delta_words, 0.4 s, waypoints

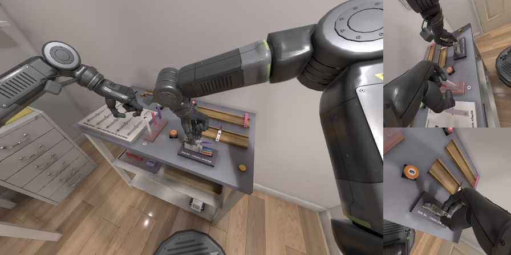R 17 361 299, 16 91 -39, 46 28 84, 10, tips 15 35 124, 24 60 125, 6 60 125, -10 41 62, -21 39 57. L -218 308 355, 6 100 0, -100 6 -8, 13, tips 17 -27 106, 18 -67 107, 7 -43 74, -9 -40 66, -21 -39 59. Base. Head -8 38. Camera 447, 1 71 71, 100 -2 0

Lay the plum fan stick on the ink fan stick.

R right 1 down 5 near 1 tipaway 7 ccw 1 tipleft 4 close 10t501504499i500499500m501499500r500500500l500500501 L right 0 tipaway 0 open 1t500500500i499500500m500500500r500500500l500500500 E500500
